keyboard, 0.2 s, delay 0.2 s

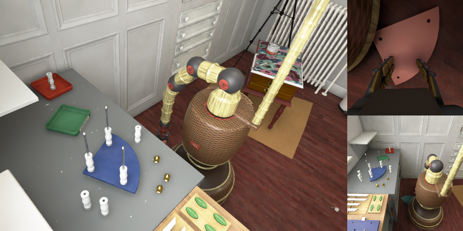R 116 1597 1238, 0 100 0, -99 0 13, 70. Base. Camera 1628, 10 70 71, 99 -14 0

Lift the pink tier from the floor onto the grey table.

> d2
